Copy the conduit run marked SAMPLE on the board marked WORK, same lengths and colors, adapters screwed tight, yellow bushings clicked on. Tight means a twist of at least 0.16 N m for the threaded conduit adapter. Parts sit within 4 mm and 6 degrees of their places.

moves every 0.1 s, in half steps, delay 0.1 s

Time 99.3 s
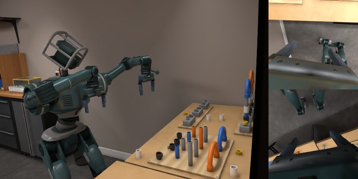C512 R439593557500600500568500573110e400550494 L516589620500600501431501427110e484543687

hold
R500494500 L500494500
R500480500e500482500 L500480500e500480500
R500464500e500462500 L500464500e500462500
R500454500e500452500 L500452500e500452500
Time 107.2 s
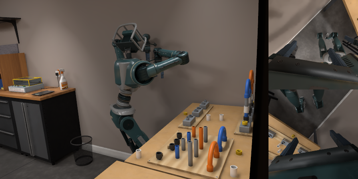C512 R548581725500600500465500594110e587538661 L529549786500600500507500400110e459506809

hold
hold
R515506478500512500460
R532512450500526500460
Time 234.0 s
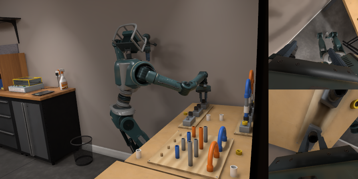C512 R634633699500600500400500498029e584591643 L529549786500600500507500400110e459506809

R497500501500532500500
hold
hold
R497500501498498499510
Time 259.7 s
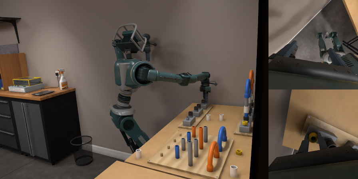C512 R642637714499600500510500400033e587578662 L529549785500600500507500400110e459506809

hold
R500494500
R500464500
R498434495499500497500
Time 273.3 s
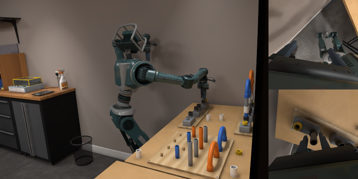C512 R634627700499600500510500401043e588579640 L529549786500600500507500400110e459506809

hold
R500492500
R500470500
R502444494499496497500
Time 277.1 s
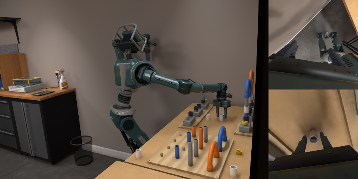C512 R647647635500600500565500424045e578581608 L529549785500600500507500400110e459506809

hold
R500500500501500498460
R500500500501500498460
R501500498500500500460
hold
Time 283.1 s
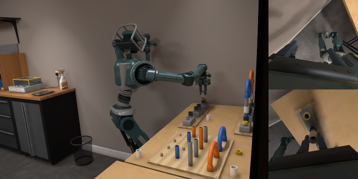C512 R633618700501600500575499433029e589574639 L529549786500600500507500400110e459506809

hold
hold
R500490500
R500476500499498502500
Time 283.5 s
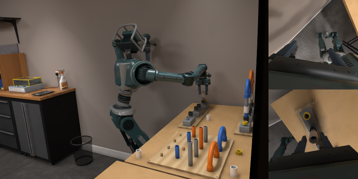C512 R633618700501600500575499433047e589574639 L529549786500600500507500400110e459506809

R500464500
R499458502
R500462500
R500472500
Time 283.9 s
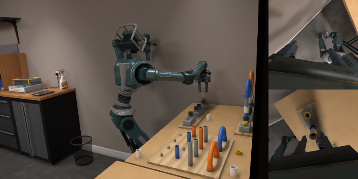C512 R633612700501600499575499434047e590571639 L529549786500600500507500400110e459506809

R500486500
hold
R500500500
hold
hold
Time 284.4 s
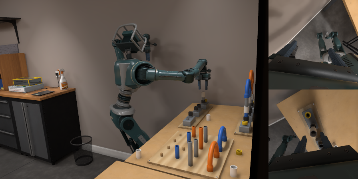C512 R633608700500600499575499434047e590569640 L529549785500600500507500400110e459506809

B499498501
B496495502
B493490504
B490485506
B487480508
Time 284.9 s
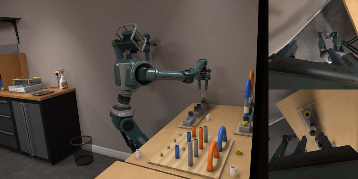C512 R633608698500600499576499435047e590569638 L528549784500600500508500400110e458506806

B483476509
B480473510
B478469512
B477466513
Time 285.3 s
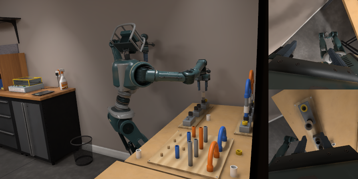C512 R630608691500600499577499437047e588569629 L523549773500600500510500401110e452506794

B476464514
B475463514
B474461515
B473461515
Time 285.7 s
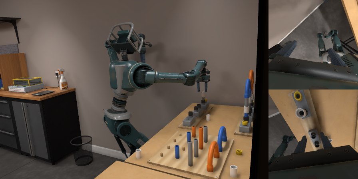C512 R625608679501600499580499440047e587569616 L516549757500600500514500401110e444506775

B473461515
B474462515
B475464515
B477466514
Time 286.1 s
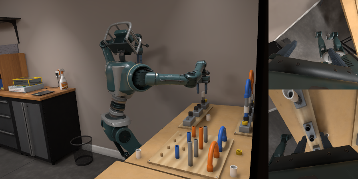C512 R621608666501600500582499443047e585569602 L508549739500600500519500402110e436506754

B478468512
B480471511
B483475509
B486480508
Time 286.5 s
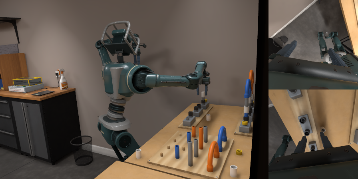C512 R618608655501600500584499446047e585569589 L502549724500600500522500403110e430506736

R501500503 B489484506
B492489505
B495493503
hold
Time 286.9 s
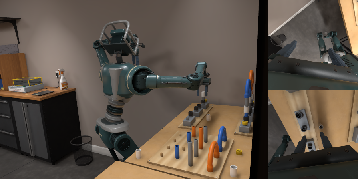C512 R617608649501600500585499448047e585569583 L500549716500600500524500403110e427506727

hold
hold
hold
hold
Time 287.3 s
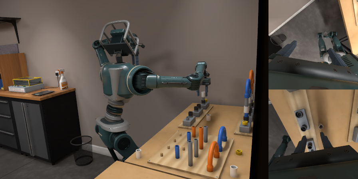C512 R617608649501600500586499448047e585569583 L499549716500600500525500403110e426506726

R502502473500494500500
R505504444502488501500
R506506412501484503500
R508508398499484502500
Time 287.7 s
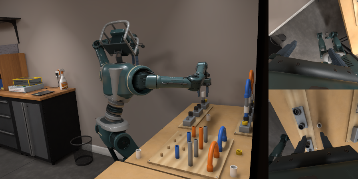C512 R617608644501600500588499452047e585569577 L499549716500600500525500403110e426506726

R508508391500484500500
R509508390500484500500
R509506390499484502500
R507508389499484502500
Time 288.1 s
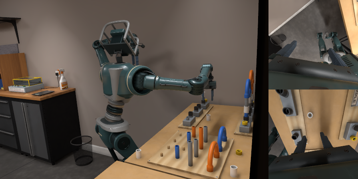C512 R619610621501600500593499463047e582570557 L499549715500600500525500403110e426506726

R508508391500484500500
R508508391500484500500
R509506390499484502500
R509508390497486501500
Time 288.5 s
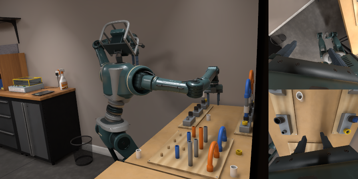C512 R621612598501600501597500474047e575569539 L499549715500600500525500403110e426506726

R509508390498486499500
R506508391500484500500
R509506390500484500500
R509508390499484502500
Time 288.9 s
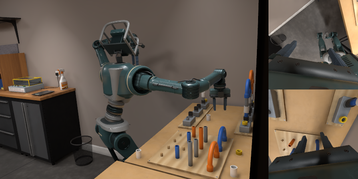C512 R623613575500600500599500485047e566567525 L499549715500600500525500403110e426506726

R508508391499484502500
R508508391500484500500
R508510391500484500500
R506516391500484500500
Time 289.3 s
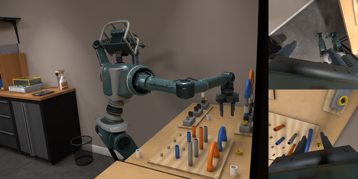C512 R625615552500600501600500497047e558563517 L499549715500600500525500403110e426506726

R507528393498484499500
R508540398498484499500
R508556409500484500500
R505570420500484500500
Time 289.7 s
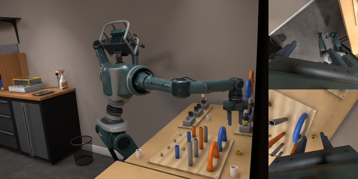C512 R626621530500600500600500508047e553561513 L499549715500600500525500403110e426506726

R504576439498484499500
R502572456498486499500
R502554473500488500500
R501536486500490500500
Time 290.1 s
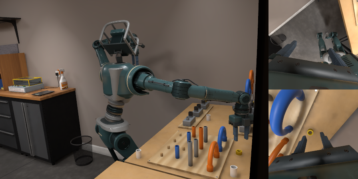C512 R627636516500600500598500519047e554564514 L499549715500600500525500403110e426506726

R501520496
R500508500
hold
hold
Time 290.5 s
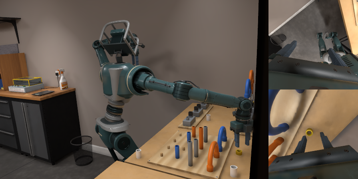C512 R628641515500600501597500524047e555565515 L499549715500600500525500403110e426506726

hold
R489504500
R481508499497498501500
R479512498
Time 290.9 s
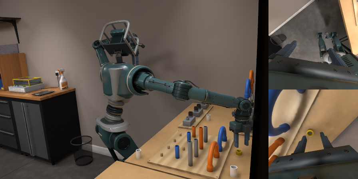C512 R626642515500600500597500524047e554565514 L499549715500600500525500403110e426506726

R485516501500500500500
R492522499
R498528499
R500532500
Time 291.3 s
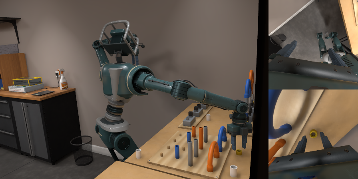C512 R624646514500600500597500524047e553564513 L499549715500600500525500403110e426506726

R500528500
R500520500
R500512500
R500506500
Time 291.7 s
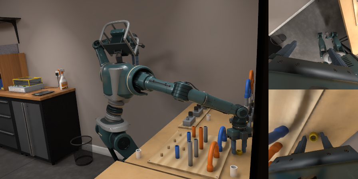C512 R624651514500600500597500524047e554566514 L499549715500600500525500403110e426506726

hold
hold
R500500500500500500460
R500500500500500500460
R500500500500500500460
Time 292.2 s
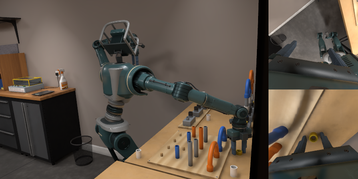C512 R624651514500600500597500524042e554566514 L499549715500600500525500403110e426506726

R500500500500500500467
hold
hold
R500496500
R499472504
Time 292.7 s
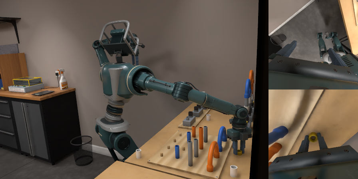C512 R624651514500600500597500524029e554566514 L499549715500600500525500403110e426506726

R499442508
R494416521
R486402535502500501500
R482398547
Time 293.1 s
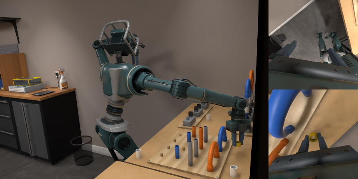C512 R623638518500600500597500524029e551562512 L499549715500600500525500403110e426506726

R480402552
R475416563
R470434576
R464462591
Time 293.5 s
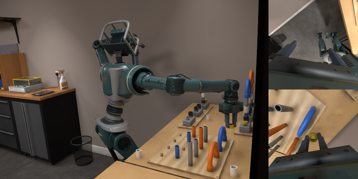C512 R618619529500600500597500524029e546556508 L499549715500600500525500403110e426506726

R460490603
R458506608
R458512608
R458512608
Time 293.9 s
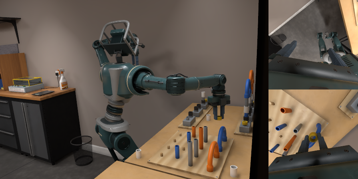C512 R609616551500600500597500524029e546556509 L499549715500600500525500403110e426506726

R460512609
R460512609
R458512608e543528532 Le500500500
R458512608
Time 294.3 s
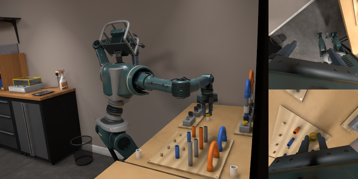C512 R600619573499600500597501524029e553562513 L499549715500600500525500403110e426506726

R458510608501500498500
R456514607
R459514604
R463520595
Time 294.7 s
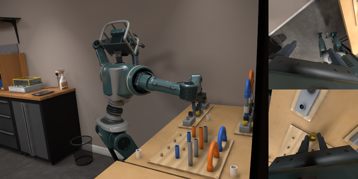C512 R591621596500600500597500524029e564568523 L499549715500600500525500403110e426506726

R466524581
R477526553
R489524528
R496516509
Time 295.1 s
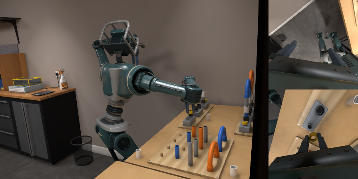C512 R585626610500600499597500524029e572576536 L499549716500600500525500403110e426506726

hold
R500502500
hold
hold
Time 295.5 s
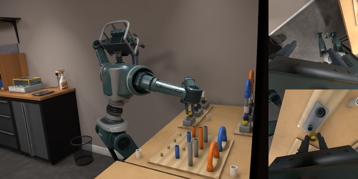C512 R585627611500600500597500524029e572577537 L499549715500600500525500403110e426506726

hold
R494508510
R488516519
R485520522
R487516516
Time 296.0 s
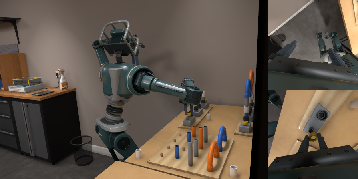C512 R583630613500600500597500524029e573578538 L499549715500600500525500403110e426506726

R492512510
R496512505
R499516502
R500520500
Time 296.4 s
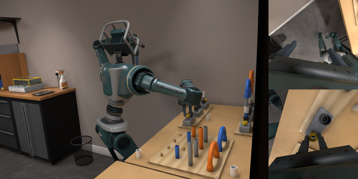C512 R582633615500600500597500524029e574580540 L499549715500600500525500403110e426506726

R500514500
hold
hold
R500510500
R500518500
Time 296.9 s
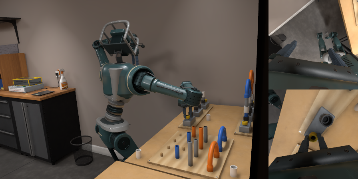C512 R582635615500600500597500524029e573581540 L499549715500600500525500403110e426506726

R500520500
R500522500
R500524500
R500524500
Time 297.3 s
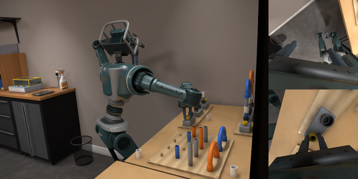C512 R582636615501600500597500524029e573581540 L499549715500600500525500403110e426506726

R500526500
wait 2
R500516500
R500506500
R499500502
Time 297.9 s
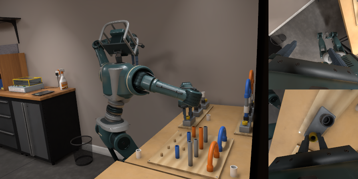C512 R582636615500600500597500524029e573582540 L499549715500600500525500403110e426506726

R499498502
R499496502
hold
hold
R500500500
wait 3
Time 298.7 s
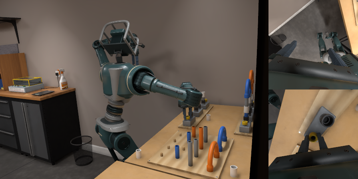C512 R582636615500600500597500524029e573581540 L499549715500600500525500403110e426506726

R500500500500500500510
hold
hold
hold
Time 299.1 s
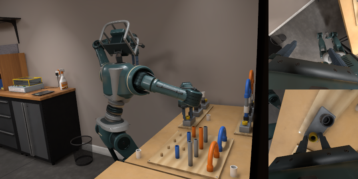C512 R582636615500600500597500524039e573581540 L499549715500600500525500403110e426506726

R500490500
R500462496
R498444478502500501500
R495450442
R491466408
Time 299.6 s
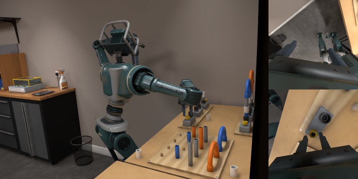C512 R581630614500600500597500524039e573579538 L499549716500600500525500403110e426506726

R486480392
R483488388
R480492387
R477492388
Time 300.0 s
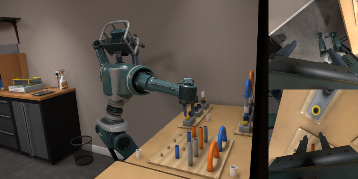C512 R579625593500600501597500524039e560568519 L499549715500600500525500403110e426506726

R474490389
R472492390
R470492390e385426466
R470496396e387440475
